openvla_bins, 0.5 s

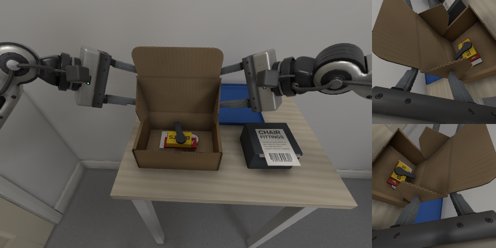R 83 -83 416, -73 1 69, -29 -91 -29, 64. L -118 -89 421, 77 6 64, -32 89 31, 64. Base. Head 2 46. Camera 435, 0 -69 -72

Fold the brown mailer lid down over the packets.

127 147 122 171 129 127 149 127 148 122 172 130 126 149 128 128 128 128 128
